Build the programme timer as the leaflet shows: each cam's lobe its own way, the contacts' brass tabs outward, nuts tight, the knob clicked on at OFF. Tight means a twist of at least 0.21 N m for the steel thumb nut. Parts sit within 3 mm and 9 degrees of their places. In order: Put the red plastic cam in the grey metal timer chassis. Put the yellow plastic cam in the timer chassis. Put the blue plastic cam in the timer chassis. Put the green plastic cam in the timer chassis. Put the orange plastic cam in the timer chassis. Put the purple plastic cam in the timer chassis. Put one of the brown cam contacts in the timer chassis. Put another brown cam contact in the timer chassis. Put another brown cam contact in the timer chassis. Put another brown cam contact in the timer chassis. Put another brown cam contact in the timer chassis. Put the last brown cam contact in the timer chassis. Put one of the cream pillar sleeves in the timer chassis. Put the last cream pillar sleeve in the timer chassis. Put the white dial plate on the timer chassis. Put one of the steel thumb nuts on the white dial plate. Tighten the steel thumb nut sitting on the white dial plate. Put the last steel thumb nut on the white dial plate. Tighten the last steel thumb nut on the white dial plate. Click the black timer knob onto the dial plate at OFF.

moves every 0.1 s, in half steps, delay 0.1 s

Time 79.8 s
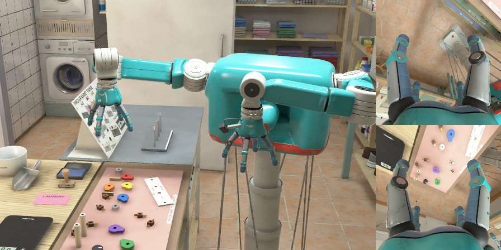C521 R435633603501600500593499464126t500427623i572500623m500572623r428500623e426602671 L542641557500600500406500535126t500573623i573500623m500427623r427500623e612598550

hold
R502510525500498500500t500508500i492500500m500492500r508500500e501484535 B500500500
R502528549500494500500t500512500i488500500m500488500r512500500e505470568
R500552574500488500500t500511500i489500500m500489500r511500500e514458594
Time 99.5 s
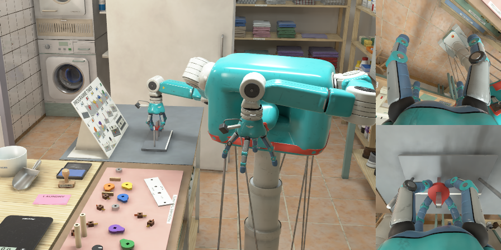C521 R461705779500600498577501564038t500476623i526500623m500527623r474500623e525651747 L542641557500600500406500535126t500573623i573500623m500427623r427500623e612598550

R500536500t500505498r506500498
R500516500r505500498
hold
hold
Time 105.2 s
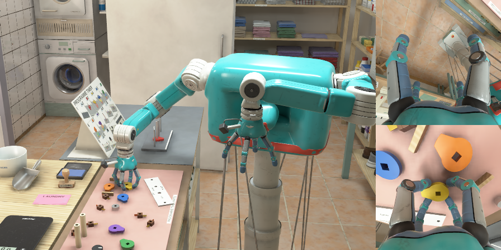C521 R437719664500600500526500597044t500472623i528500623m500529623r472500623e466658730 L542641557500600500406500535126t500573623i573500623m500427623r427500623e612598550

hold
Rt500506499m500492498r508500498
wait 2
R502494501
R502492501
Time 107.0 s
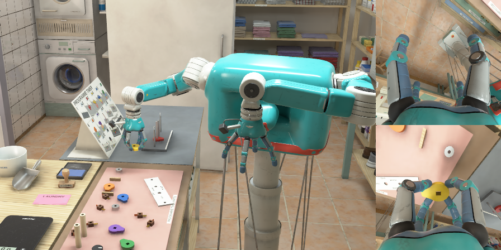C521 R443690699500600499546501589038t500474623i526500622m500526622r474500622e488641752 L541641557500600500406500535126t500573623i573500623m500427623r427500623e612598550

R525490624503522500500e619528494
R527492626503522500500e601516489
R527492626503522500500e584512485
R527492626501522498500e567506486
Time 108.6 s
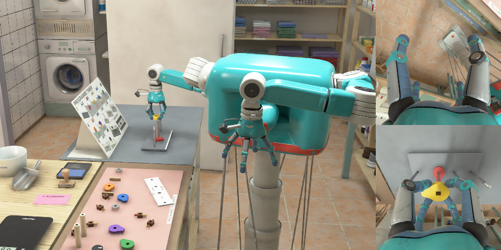C521 R461688780500600500577500563038t500474623i526500623m500526622r474500622e526645750 L542641557500600500406500535126t500573623i573500623m500427623r427500623e612598550

R500498500
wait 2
R502504501502502501500
R502510501500502503500
R503510500
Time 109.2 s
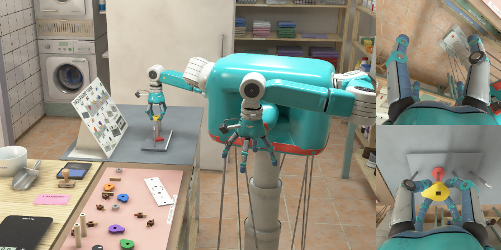C521 R461689780500600500578500563038t500474623i526500623m500526622r474500622e526646750 L542641557500600500406500535126t500573623i573500623m500427623r427500623e612598550

R502508501
R500508500
R500512500
R500530500
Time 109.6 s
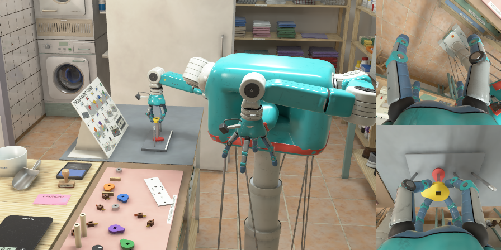C521 R461692780499600500578501563038t500474623i526500623m500526622r474500622e527647749 L542641557500600500406500535126t500573623i573500623m500427623r427500623e612598550

R500550500
R500568500e494532482
R500576500e491536479
R497560500
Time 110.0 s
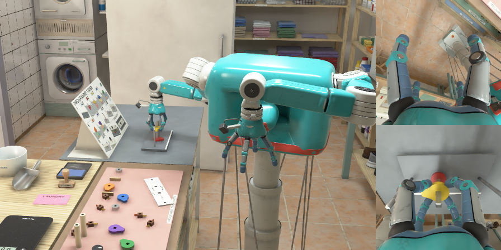C521 R461705780499600500578501563038t500474623i526500623m500526622r475500622e526651746 L542641557500600500406500535126t500573623i573500623m500427623r427500623e612598550

R497536500
R500514500
hold
R500498500
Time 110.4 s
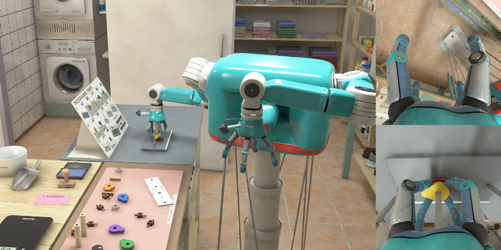C521 R461712780499600500578501563038t500474623i526500623m500526622r474500622e525655744 L542641557500600500406500535126t500573623i573500623m500427623r427500623e612598550

hold
Rt500505499i494500498m500495499r506500499
Rt500502499i498500499m500498499r502500499
Rt500499500i501500500m500501500r499500500
Rt500498500i502500500m500502500r498500500
Rt500497500i503500500m500503500r497500500
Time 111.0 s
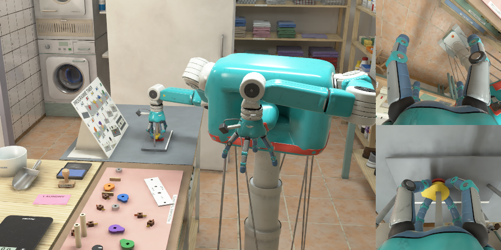C521 R461712780499600500578501563039t500474623i526500623m500526622r474500622e525655744 L542641557500600500406500535126t500573623i573500623m500427623r427500623e612598550

Rt500496500i504500500m500504500r496500500
Rt500495500i505500500m500505500r495500500
Rt500496500
Rt500497500i503500500
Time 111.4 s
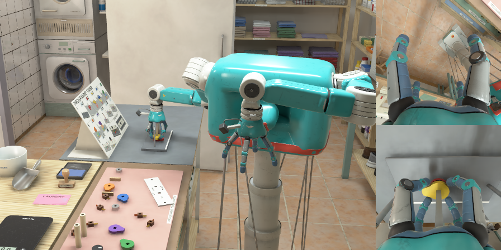C521 R461712780499600500578501563048t500469623i530500623m500530622r470500623e525655744 L542641557500600500406500535126t500573623i573500623m500427623r427500623e612598550

Rr498500500
R500492500
R500466500
R500434500
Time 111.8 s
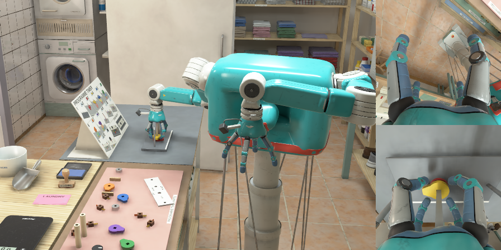C521 R461711779499600500578501563053t500466623i533500623m500533623r467500623e525655744 L541641557500600500406500535126t500573623i573500623m500427623r427500623e612598550

R502402501e509464521
R499386492t500498500i502500500m500502500r498500500e506462521
R491408453498496499500e507478511
R483444409498494499500e504500498
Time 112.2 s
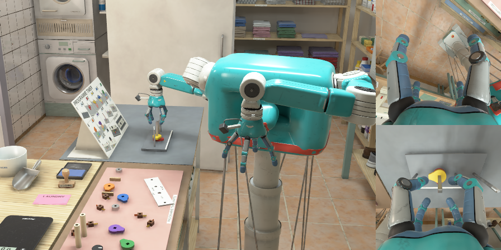C521 R461690778499600500578501563055t500466623i534500623m500534623r466500623e527648748 L542641558500600500406500535126t500573623i573500623m500427623r427500623e612598550

R477476383500492500500e499520489
R472494373500490500500e489532485
R471504370497488500500e476538485
R470506372497486500500e465538486
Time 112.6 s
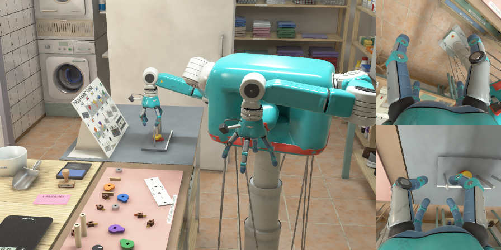C521 R456686756499600501574500567057t500465623i535500623m500535623r465500623e526651747 L542641557500600500406500535126t500573623i573500623m500427623r427500623e612598550

R469506373500486500500e455528491
R469506373500486500500e446508504
R470506375498486499500e435492515
R472506373497484500500e418486516
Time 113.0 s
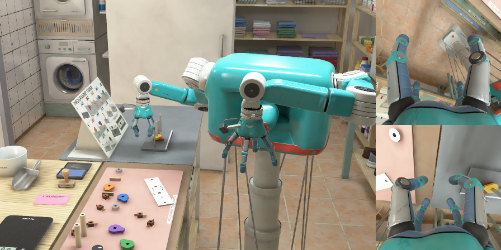C521 R450688728499600501566500575057t500465623i535500623m500535623r465500623e517656745 L541641557500600500406500535126t500573623i573500623m500427623r427500623e612598550

R470506372497484500500e400482512
R472506373498486499500e384482503
R474506373498486499500e373482489
R477506373498484499500e363472475
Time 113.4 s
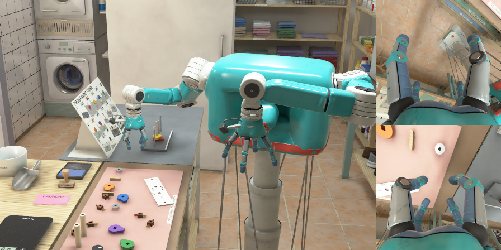C521 R442691696500600501556500583057t500465623i535500623m500535623r465500623e495653747 L542641557500600500406500535126t500573623i573500623m500427623r427500623e612598550

R479504374498486499500e361466460
R480506372498486499500e363470441
R483508372497486500500e372472422
R486512375497488500500e393492406
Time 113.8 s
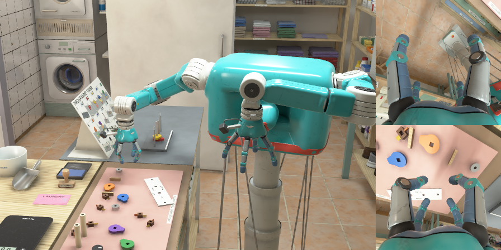C521 R437693668500600501546499589057t500465623i535500623m500535623r465500623e465647738 L541641557500600500406500535126t500573623i573500623m500427623r427500623e612598549

R488526382500490500500e421520396
R490542392500490500500e448538400
R494550427497492500500
R498548462497494500500
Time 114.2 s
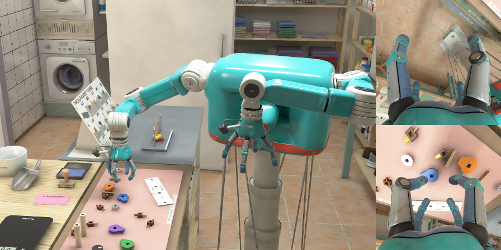C521 R435700643500600501539499592057t500465623i535500623m500535623r465500623e446649716 L541641557500600500406500535126t500573623i573500623m500427623r427500623e612598550

R502530489
R501512498
hold
hold
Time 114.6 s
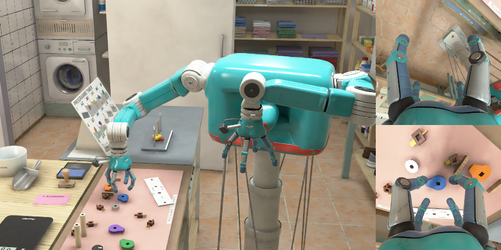C521 R435707640500600500538500593057t500465623i535500623m500535623r465500623e446653711 L542641557500600500406500535126t500573623i573500623m500427623r427500623e612598550

hold
hold
hold
R505526504
R509552505
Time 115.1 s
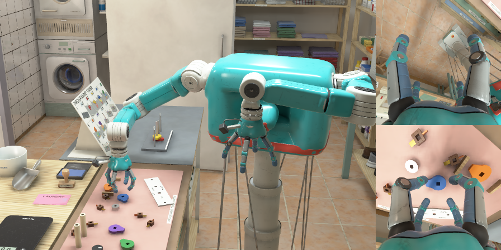C521 R435707640500600500538500593057t500465623i535500623m500535623r465500623e446653712 L541641557500600500406500535126t500573623i573500623m500427623r427500623e612598550

R507552504
R502536501
R500518500
R500504500t500504500i496500500m500497500r503500500
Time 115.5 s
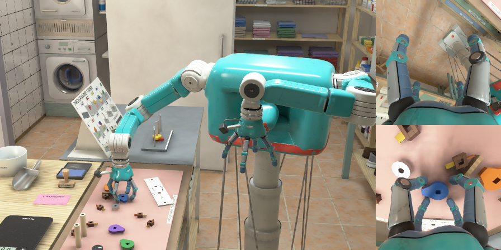C521 R436718641500600500538500593057t500465623i535500623m500535623r465500623e449657711 L541641557500600500406500535126t500573623i573500623m500427623r427500623e612598550

Rt500511500i489500500m500490500r511500500
Rt500503500i496500500m500496500r504500500
Rt500502500
Rt500504500i496500500m500496500r504500500
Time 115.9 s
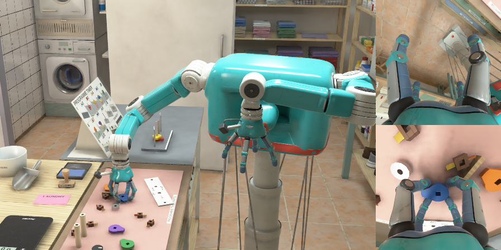C521 R436718641500600500538500593045t500471623i529500623m500529623r471500623e449657711 L541641557500600500406500535126t500573623i573500623m500427623r427500623e612598550

R502498501t500505500r504500500
Rt500505500
Rt500501500i499500500m500499500r501500500
Rt500504498i495500498m500494498r506500498
Rt500507497i490500496m500490496r510500496
Ri491500497r509500497
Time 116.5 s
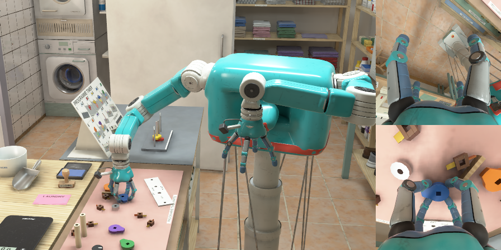C521 R436718641500600500538500593039t500474623i526500623m500527623r473500623e449657711 L541641557500600500406500535126t500573623i573500623m500427623r427500623e612598550

Rm500491497
hold
R500494500
R500490500
R500484500
R500478503
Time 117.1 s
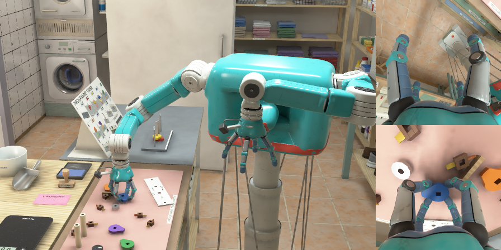C521 R436718640500600500538500593038t500475623i525500622m500526622r474500622e449657711 L541641557500600500406500535126t500573623i573500623m500427623r427500623e612598550

R499462507500506500500
R500446516500514500500
R504432545500534500500e513480543
R507424575500558500500e534480568
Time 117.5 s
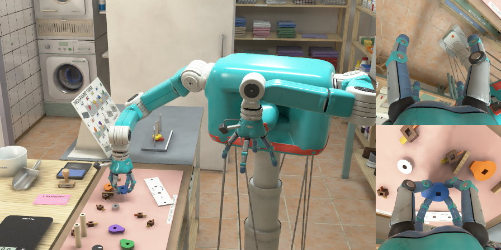C521 R436709643500600500545500589038t500475623i525500622m500526622r474500622e448654713 L541641557500600500406500535126t500573623i573500623m500427623r427500623e612598550

R511436598500574500500e555484586
R513454611500582500500e575490591
R516468614501586498500e579476592
R517478609501586498500e582468583
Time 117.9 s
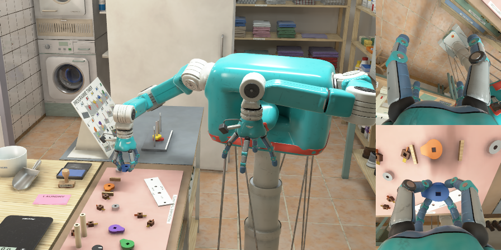C521 R438698662500600500581501558038t500475623i525500622m500526622r474500622e459651731 L541641557500600500406500535126t500573623i573500623m500427623r427500623e612598550

R515484605500586500500e592482568
R516486601500586500500
R516488598500586500500
R516488595501584498500e603512525
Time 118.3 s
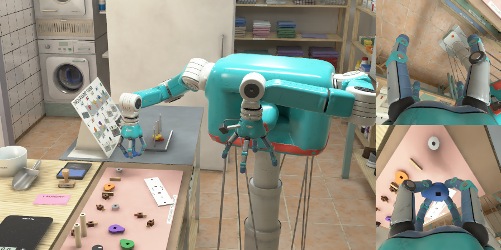C521 R442694688500600500599500488038t500475623i525500622m500526622r474500622e479647746 L541641557500600500406500535126t500573623i573500623m500427623r427500623e612598550

R517488594501586498500e600514515
R519488595500586500500e594506510
R519488595500586500500e587500506
R519488595501584498500e578500501
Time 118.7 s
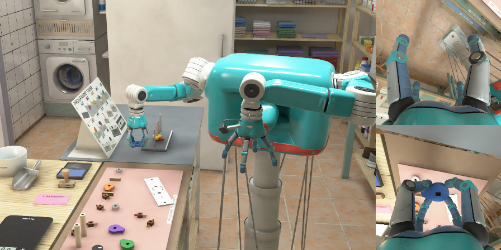C521 R446692708500600500572500430038t500475623i525500622m500526622r474500622e501648751 L541641557500600500406500535126t500573623i573500623m500427623r427500623e612598550

R520488596501584498500
R522488598500586500500
R522488600500586500500
R521486605501586498500
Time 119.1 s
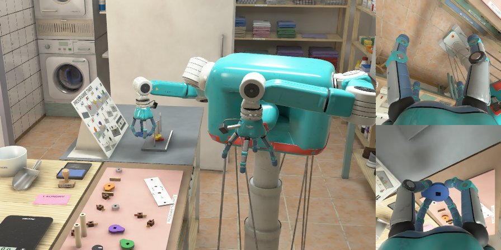C521 R450689730500600499514499401038t500475623i525500622m500526622r474500622e518648750 L541641557500600500406500535126t500573623i573500623m500427623r427500623e612598550

R521486610501586498500
R523486615502584501500
R525486619502580501500
R526486620501574498500
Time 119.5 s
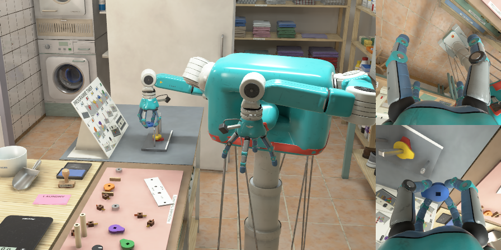C521 R456687754500600500452500412038t500475623i525500622m500526622r474500622e526646749 L541641557500600500406500535126t500573623i573500623m500427623r427500623e612598550

R523490612501558498500
R519496595502538501500
R512506566502518501500i493500498m499492498r509500497e495498503
R509512539m499492498
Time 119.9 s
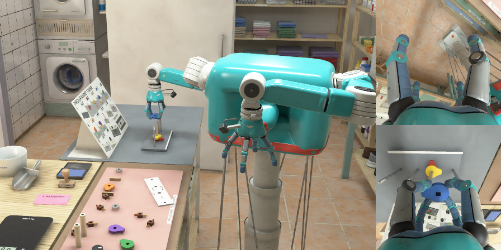C521 R460686776500600500422500437038t500475623i525500622m500526622r473500622e528643751 L541641558500600500406500535126t500573623i573500623m500427623r427500623e612598550

R503510518m499492497
R500504506m499491497
Rm498491497
R500500497m498492497
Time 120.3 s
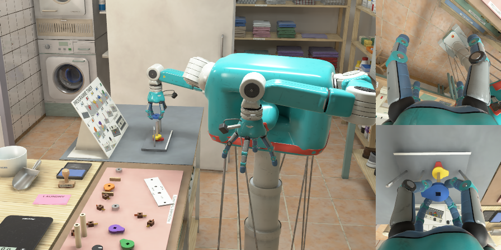C521 R461688780500600500422500437037t500475623i525500623m500526622r473500622e527643751 L542641557500600500406500535126t500573623i573500623m500427623r427500623e612598550

Rm498492497
R500498500m498492497
Rm498492497
Rm498492497
Rm498492497
Rm498492498
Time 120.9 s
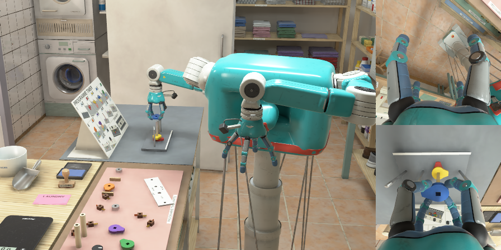C521 R461689780500600500422500437038t500475623i525500623m500526622r474500622e527644750 L542641557500600500406500535126t500573623i573500623m500427623r427500623e612598550

R500498500m498492498
R502504501m498492498e498510496
R504508501500498500500m498491497e499518492
R504508501m498491497e498518490
R500508500m498491497e497516492
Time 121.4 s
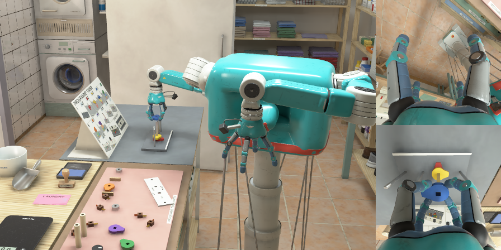C521 R461690780500600500423500437038t500475623i525500623m500526623r474500622e527646750 L542641557500600500406500535126t500573623i573500623m500427623r427500623e612598550

R500508500m498491497e497512495
R500512500m498491497e498510496
R500526500m498491497e498514493
R500546500m498491497
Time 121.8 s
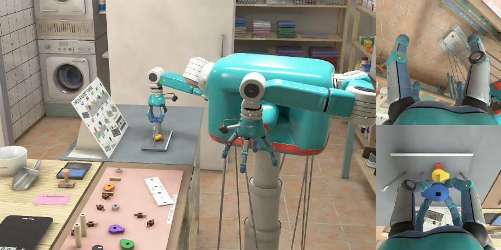C521 R461692780500600500423500436038t500475623i525500623m500526623r473500622e526648748 L541641557500600500406500535126t500573623i573500623m500427623r427500623e612598550

R500562500m498491497
R500566500i494500498m498491497
R500552500m498491497
R500532500m498491497r510500497
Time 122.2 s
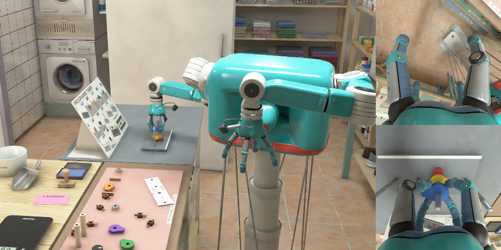C521 R462703780500600500423500436038t500475623i525500623m500526623r474500622e525653745 L542641557500600500406500535126t500573623i573500623m500427623r427500623e612598550

R500512500m498491497
R500502500m498491497
Rm498491497
Rm498491497
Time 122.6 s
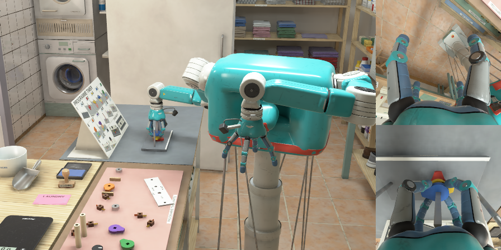C521 R462710780500600500423500436038t500475623i525500623m500526623r474500623e525655744 L542641557500600500406500535126t500573623i573500623m500427623r427500623e612598550

Rt500504499i495500499m498493498r507500498
Rt500501499i498500499m499498499r503500499
Rt500499500i501500500m500501500r499500500
Rt500498500i502500500m500502500r498500500
Rt500497500i503500500m500503500r497500500
Rt500496500i504500500m500504500r496500500
Rt500495500i506500500m500505500r495500500
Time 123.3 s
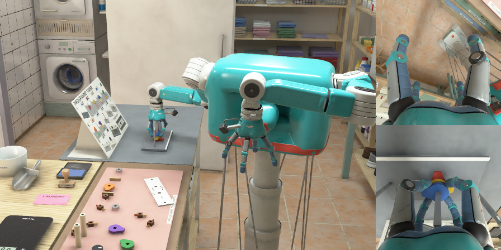C521 R462710780500600500423500436042t500472623i527500623m500528623r471500623e525655744 L542641557500600500406500535126t500573623i573500623m500427623r427500623e612598550

Rt500496500
Rt500497500i504500500m500503500
hold
R500492500
